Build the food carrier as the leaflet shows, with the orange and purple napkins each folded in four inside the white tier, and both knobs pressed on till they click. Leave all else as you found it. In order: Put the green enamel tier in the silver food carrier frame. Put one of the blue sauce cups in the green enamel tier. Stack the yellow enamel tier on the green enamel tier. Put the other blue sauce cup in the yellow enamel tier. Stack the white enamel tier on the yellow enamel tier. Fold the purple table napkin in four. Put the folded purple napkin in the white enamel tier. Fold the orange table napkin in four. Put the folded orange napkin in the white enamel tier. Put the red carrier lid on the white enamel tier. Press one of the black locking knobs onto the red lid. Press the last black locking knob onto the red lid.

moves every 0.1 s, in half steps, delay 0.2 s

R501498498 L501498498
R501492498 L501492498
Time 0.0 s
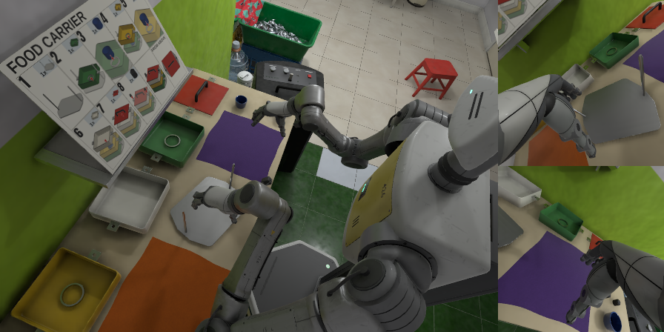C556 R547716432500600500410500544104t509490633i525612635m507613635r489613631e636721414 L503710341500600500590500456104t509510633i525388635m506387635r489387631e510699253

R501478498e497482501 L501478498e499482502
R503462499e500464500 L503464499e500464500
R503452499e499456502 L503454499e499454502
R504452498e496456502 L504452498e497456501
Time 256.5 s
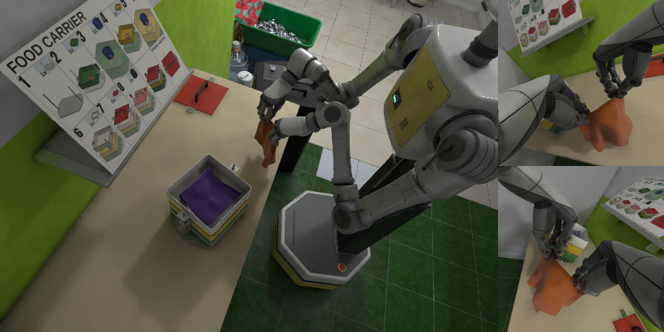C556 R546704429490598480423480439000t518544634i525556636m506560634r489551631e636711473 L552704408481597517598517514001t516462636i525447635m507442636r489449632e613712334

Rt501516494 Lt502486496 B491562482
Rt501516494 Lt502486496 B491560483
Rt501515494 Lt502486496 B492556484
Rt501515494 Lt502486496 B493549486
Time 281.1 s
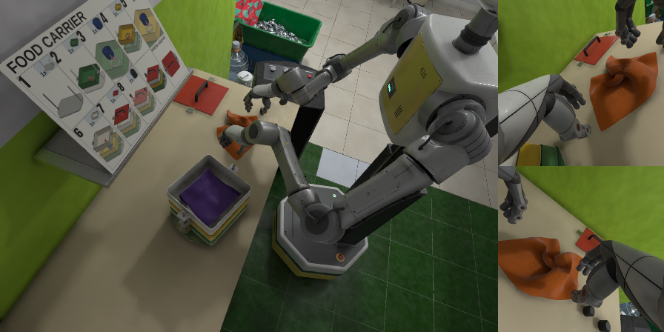C556 R538731469499600500405499530042t514522634i525580635m506580635r489580632e628701519 L517733420499600501576502435042t514478634i525420635m507420635r489420632e578686324

R506502510500484500500 L520508509501490498500
R506504510500484500500 L518510508500492500500
R507504508500486500500 L516516505498494499500
R507506508500486500500 L511522504498496499500e507508508
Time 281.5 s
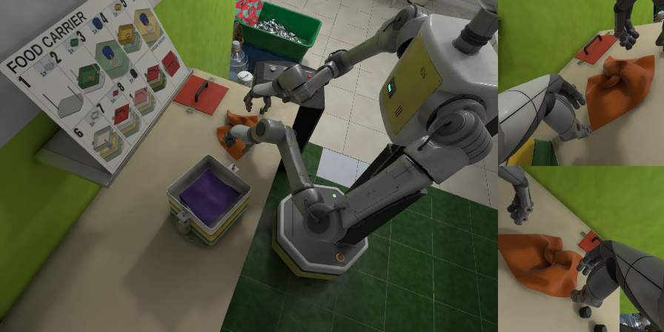C556 R539732472499600500402499517042t514522634i525580635m506580635r489580632e630698525 L522735422499600501581501442042t514478634i525420635m507420635r489420632e581690327

R505518507500490500500 L506526501500498500500e505506507
R502532504500494500500 L503526499e507506504
R503538499 L501526498
R503540499 L501526498
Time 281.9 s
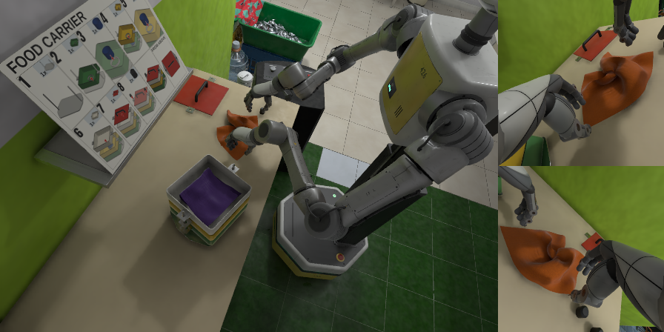C556 R539735474500600500401500510042t514522634i525580635m506580635r489580632e632697528 L523740423500600501582501443042t514478634i525420635m507420635r489420632e583692328

R503540499 L503526499
R501538498 L503524499
R501534498 L503520499
R503526499 L501514498
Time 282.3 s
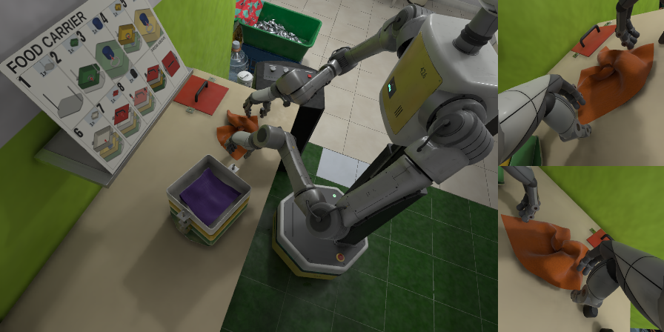C556 R539744474500600500400500509042t514522634i525580635m506580635r489580632e635699526 L523746423500600501582501443042t514478634i525420635m507420635r489420632e585694329

R503514499 L501506498
hold
Rm500500501
Rt500499500i501500501 L501504498t500500501
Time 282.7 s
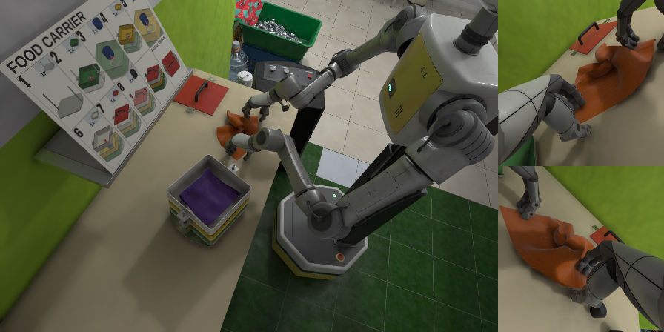C556 R539748474499600500400499509041t514522634i524580635m506580635r489580632e636699525 L523749423499600501582501443042t514478634i525420635m507420635r489420632e586694330

hold
R503506499500500500500e495498504
L501506498
Rt500501500i500498500m500499500r500497500 Lt500498500i500501500m500501500r500502500
Rt501504500i500494500m500495500r500494500 Lt501495500i500504500m500504500r500505500
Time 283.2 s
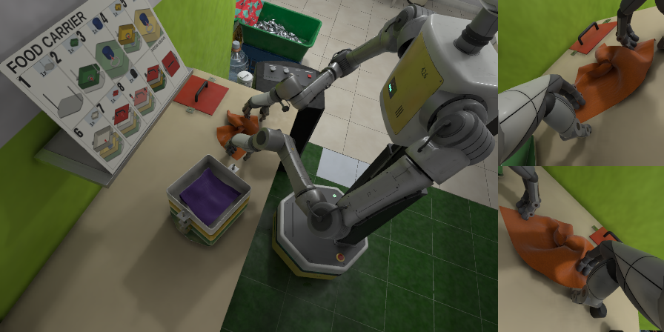C556 R539748474498600500400498509041t514522634i525579636m506579635r489580632e636699525 L523749423500600501582501443041t514478634i525420635m507420635r489420632e585694330

Lm500504500r500505500
Rt501504500i500494500m500495500r500494500 Lt501494500i500504500m500504500r500505500
Rt501504500i500494500m500495500r500494500 Li500504500m500504500r500505500
Ri500494500m500495500r500494500 Lt501494499i500504500m500504500r500505500
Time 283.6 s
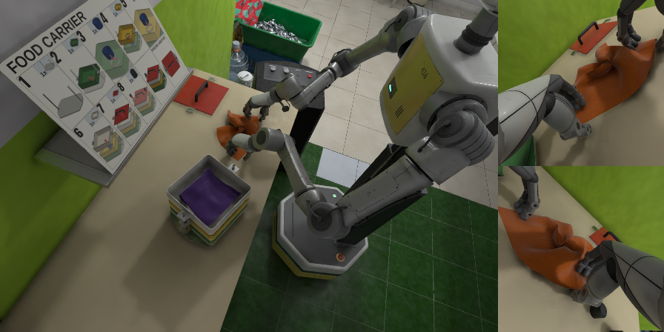C556 R539748473498600500400498509033t514525634i525575636m506574635r489574632e636699525 L523749423500600500582500443037t514477635i525424635m507424635r489425632e585694330

Rt501503500i500494500m500495500r500494500 Lt501493499i500504500m500504500r500506500
Rt501503500i500494500m500495500r500494500 Li500504500m500504500r500506500
Rt501504500i500494500m500495500r500494500 Li500504500m500504500r500506500
Ri500494500m500495500r500494499 Lt501495500i500504500m500504500r500506500
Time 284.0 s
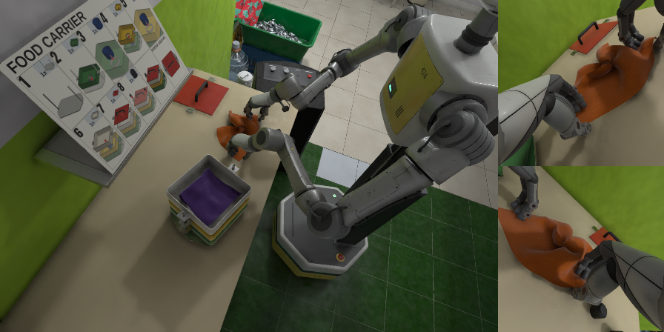C556 R539748473497600500400497509022t515529634i525568636m506567635r489565632e636699525 L523749423500600501582500443027t515473634i525429635m507430635r489433632e585694330

Rt501504501i500494500m500495500r500494499 Li500504500m500504500r500506500
Rt501504501i500494500m500495500r500494500 Lt501495500i500504500m500504500r500506500
Rt501504500i500494500m500495500 Lt501494500i500505500m500504500r500506500
Rt501506500i500494500m500495500r500495500 Lt501493500i500505500m500504500r500506500
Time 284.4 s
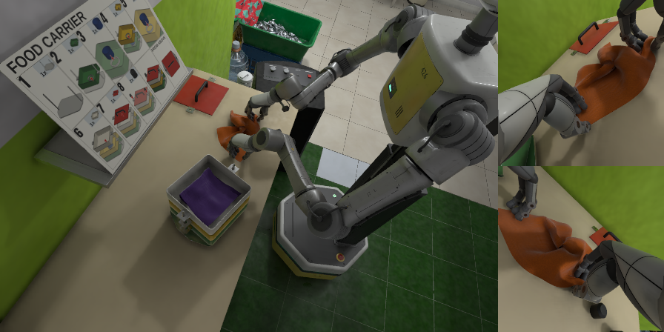C556 R539748473498600500400498509013t516533635i525561636m506562635r489558631e636699525 L523749423500600501582500443022t515472635i525433635m507434635r489439632e585694330

Rt501507500i500494500m500495500r500494500 Lt501492499i500505500m500504500r500506500
Rt501506500i500494499m500495500 Lt502491499i500505500m500504500r500506500
Rt501507500i500495499m500495500 Lt502491499i500505500m500504500
Rt501507500m500495500 Lt501492500i500505500m500505500
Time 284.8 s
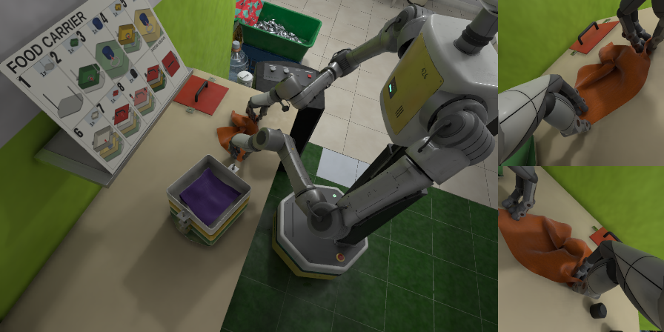C556 R539748473498600500400498509000t516538635i525554636m506556635r489552632e635699525 L523749423500600500582500443013t515469635i525439635m507439635r489447632e585694330

Rt501507498m500498499 Lt501493500i500505500m500505500
Rt502516495i498492497m500495498 Lt501492499i500506499m500505500
Rt503522492i497488495m500492497 L501508498t502490499i500506499m500505500
Rt503524492 Lt502490499m500504500
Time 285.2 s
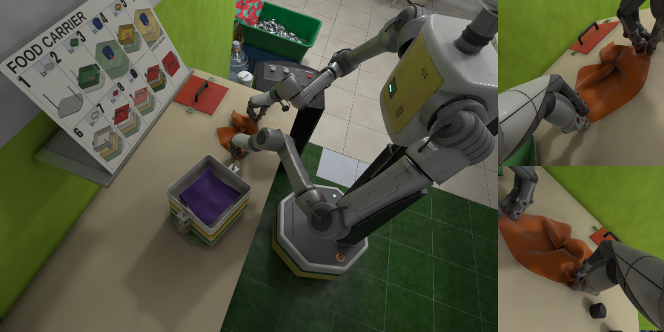C556 R539748473498600501400498509000t516539636i526553635m507555636r489551632e635699525 L523748423500600501582500443001t516463635i525446635m507446635r489449632e585694330

Rt503524492m499492497
Rt503524492 Lt502491499
Rt503524491i496491496 Lt502490499
Rt503524491 Lt502490499
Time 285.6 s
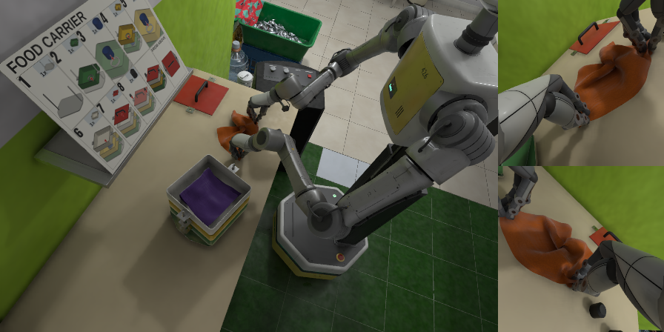C556 R539748473498600501400498509000t516538636i526551635m507555636r489551632e635699525 L523748423500600501582500443000t517460636i525448635m507449635r489449632e585694330

Rt503524491 Lt502488496i498504498m500503499
Rt503524492 Lt502481493i497508497m499505498
Rt503524492 Lt503477491i497510496m499506497
Rt503524492 Lt503477492
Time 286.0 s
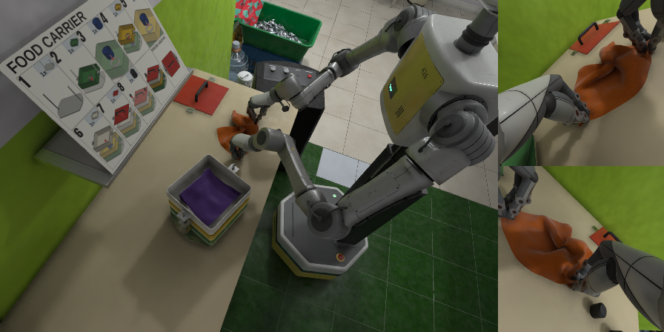C556 R539748473498600501400498509000t516538636i526551634m507555636r489551632e635699525 L523748423500600501582500443000t517457636i525448635m507449636r489449632e585694330

R504506500t503524492 L500506500t503478492
R504494500t503524492 L500492500t503478492
R504480500t503524491 L501478498t502479492
R503464499t503524492 L503462499t502479492
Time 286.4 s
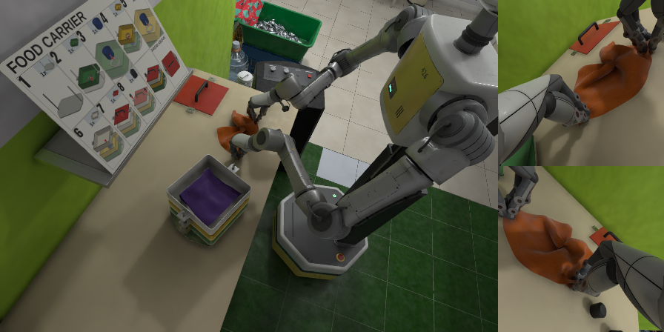C556 R539748473499600501400499509000t516538636i526551634m507555637r489551632e635699525 L523748423500600501582500443000t517456635i526449635m506449635r489449632e585694330

R504458498t503524492 L505458499t502479492
R505466499t503524492 L503466499t502479492
R503476499t503524492 L501476498t500498499i499497501m500496500r500496500
Rt503524492 L501488498
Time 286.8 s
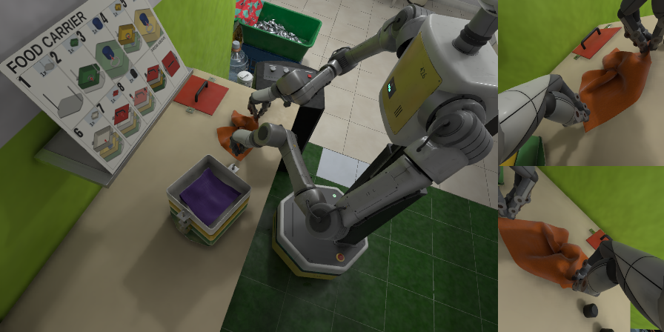C556 R540741474499600500400499509000t516539636i526551634m507555637r489551632e634698527 L523740423500600501582501443000t517456635i526449635m506449635r489449632e583692328

R501496498t503524492
Rt503524492 Lt501497499
Rt503524492 Lt501496499i500501499
Rt503524491
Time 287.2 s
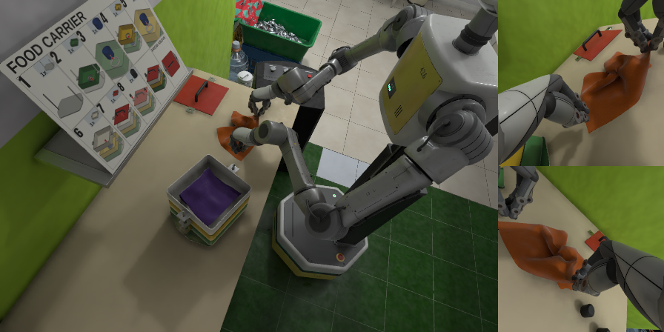C556 R540739473499600500400499509000t516539636i526551635m507555637r489551632e634698527 L523739423500600501582501443000t517456635i525445636m506446635r489445632e583692328

Rt503524491
Rt503524491 L501500503t500497499i500497500m500499500r500499500
Rt503524492 L498504511t499505500i501490502m500491501r500491501
Rt503524492 L494506518500502500500t497516499i501479501m500484500r500484501e487494515
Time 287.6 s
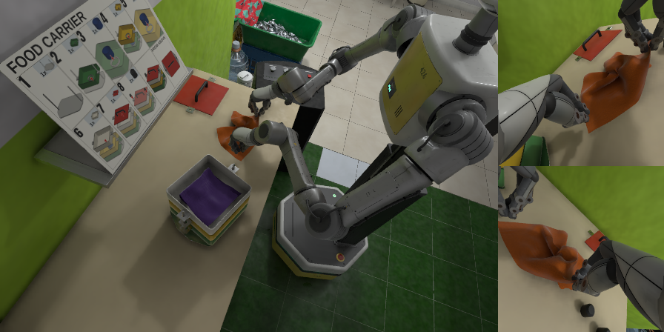C556 R540739473499600500400499509000t516539636i526551634m507555637r489551632e634698527 L523739423500600501582501443000t517457635i525447635m506445635r489445632e583692329

Rt503524492 L495504516t497522499i501475500m500475500r500480500
Rt503524492 L498502511499502502500i500479499r500481499
Rt503524492 L501502505i499488499r500489499
Rt503524491 Lr500494499
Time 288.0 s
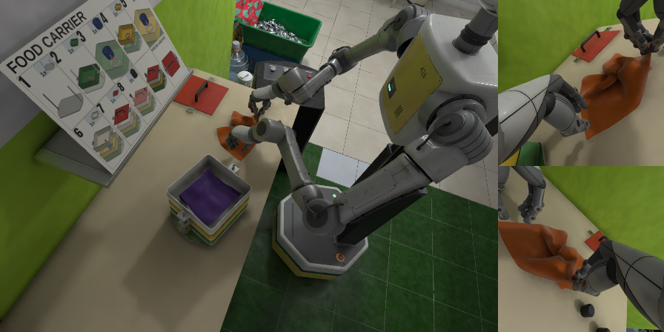C556 R540739474499600500400499509000t516539636i526551635m507555637r489551632e634698527 L522741427499600500582501442038t514476635i525423636m506422636r489424632e581691331

Rt503524491
Rt503524491 Lt500501500
Rt503524492 Lr500499500
Rt503524492
Rt503524492
Rt503524492
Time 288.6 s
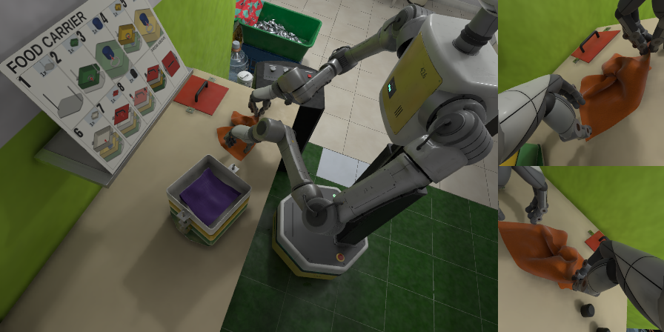C556 R540739473499600500400499509000t516539636i526551635m507555637r489551632e634698527 L522741427499600500582501442045t513480634i524419636m506418636r489418631e581691332

Rt503524492 L501508498
Rt503524491 L501520498
Rt503524491 L501528498
Rt503524491 L501530498
Rt503524492 L503524499503500499500
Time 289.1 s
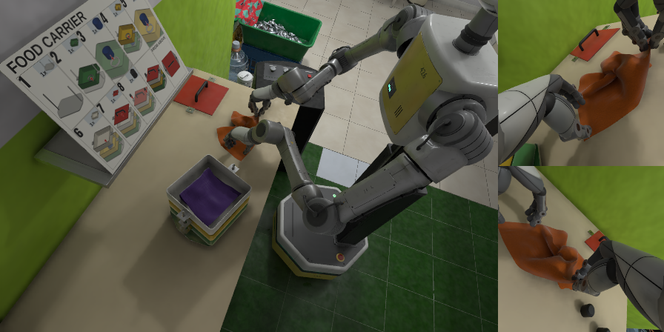C556 R540739473499600500400499509000t516539636i526551635m507555637r489551632e634698527 L522745427499600500582501442045t513480634i524419636m506418636r489418631e582693332

Rt503524492 L504518498
Rt503524492 L501510498
Rt503524492
Rt503524491
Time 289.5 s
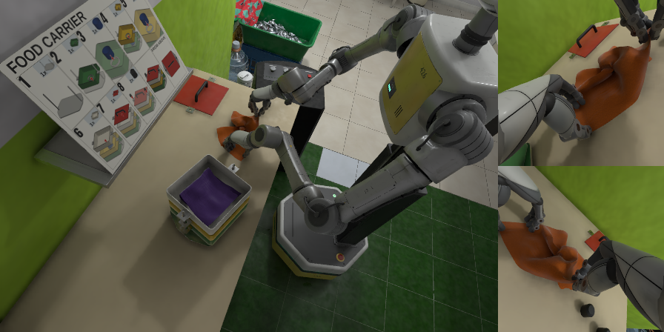C556 R540739473499600500400499509000t516539636i526551635m507555637r489551632e634698527 L522749427500600501582501442046t513481634i524419636m506419635r489418631e584694333

Rt503524491
Rt503524492 Lt500499500
Rt503524492 Lm500499500
Rt503524492 L502506497i501502500m500501500
Rt503524491 Lt501495500i500505500m500504500r500504500
Rt503524491 Li500506500m500505500r500505500
Rt503524492 Li500507500m500505500r500505500
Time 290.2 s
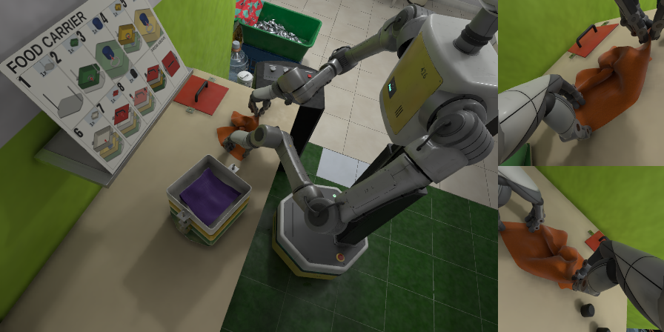C556 R540739473499600500400499509000t516539636i526551635m507555637r489551632e634698527 L522749427500600501582501442044t513481634i525421636m506420635r489418631e583694333

Rt503524492 Lt501495500i500507500m500505500r500505500
Rt503524492 Li500507500m500505500r500505500
Rt503524492 Lt501495500i500507499m500505500r500505500
Rt503524491 Lt501495500i500507499m500505500r500505500
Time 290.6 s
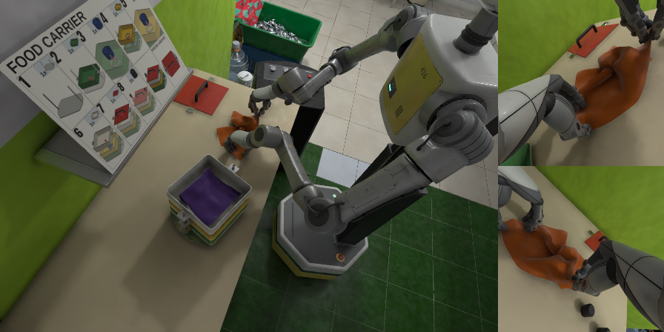C556 R540739473499600500400499509000t516539636i526551635m507555637r489551632e634698527 L522748427500600501582501442033t514477634i525429636m506427635r489425631e583694333

Rt503524491 Lt501495500i500506500m500505500r500505500
Rt503524491 Lt501494500i500504500m500505500r500505500
Rt503524492 Lt501494500i500505500m500505500r500505500
Rt503524492 Lt501494500i500506500m500505500r500505500
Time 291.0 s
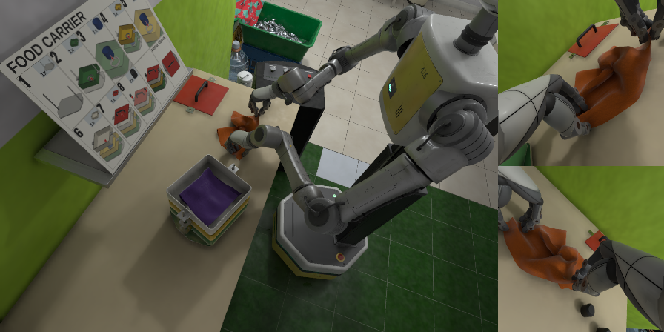C556 R540739473499600500400499509000t516539636i526551634m507555637r489551632e634698527 L522748427500600501582501442023t515474634i525436636m506433635r489432631e583694333

Rt503524492 Lt501494500m500505500r500505500
Rt503524492 Lt501494500i500505500m500505500r500505500
Rt503524492 Lt501494500i500506500m500505500r500505500
Rt503524491 Lt501494500i500506499m500505500r500505500
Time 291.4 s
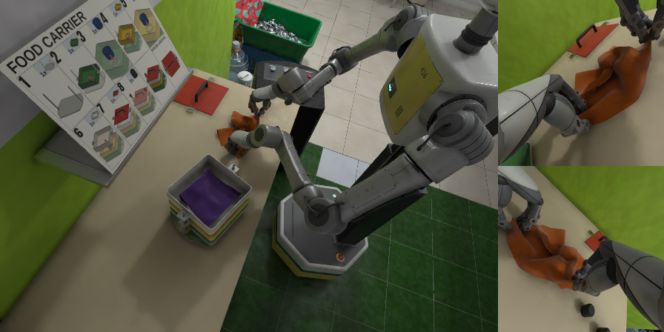C556 R540739473499600500400499509000t516539636i526551635m507555637r489551632e634698527 L522748427500600501582501442010t516467635i525443636m506440635r489439631e583694333

Rt503524491 Lt501494500i500505499m500505500r500505500
Rt503524491 Lt501494500m500506500r500505500
Rt503524492 Lm500506500r500505500
Rt503524492 Lt501492498i499503499m500502499r500505500
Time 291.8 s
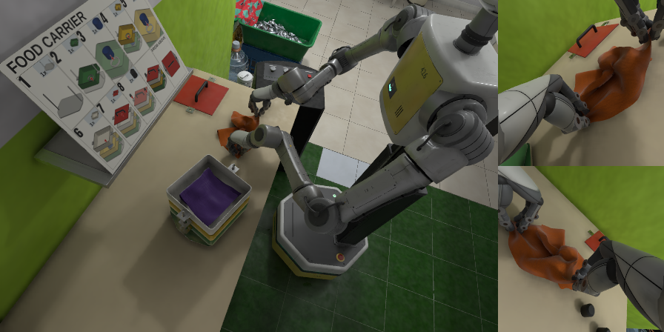C556 R540739473499600500400499509000t516539636i526551635m507555637r489551632e634698527 L522748427500600501582501442002t516464635i526447635m506445636r489444631e583694333

Rt503524492 Lt502484495i498508497m500504497
Rt503524492 Lt503478493i497511496m499506497
Rt503524491 L504508498t503478493i496511495m499507497
Rt503524491 Lt502478493
